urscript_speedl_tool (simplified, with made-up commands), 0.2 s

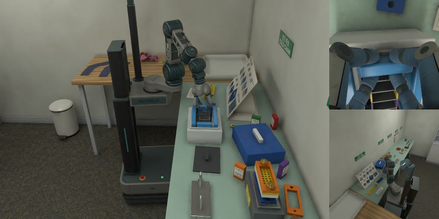R 190 825 1388, 16 99 1, 61 -9 -79, 29, tips 0 -23 157, 25 0 157, 0 25 157, -26 0 157. Base. Camera 1789, -3 52 86, 100 5 0

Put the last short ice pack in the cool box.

speedl(in_tool([0.000, 0.000, 0.000, 0.00, 0.00, 0.00]), a=5)
rq_move(232)
set_thumb([0.000, -0.025, 0.015])
set_index([0.040, 0.000, 0.030])
set_middle([0.000, 0.040, 0.030])
set_ring([-0.044, 0.000, 0.030])
set_base([0.000, 0.000, 0.00])
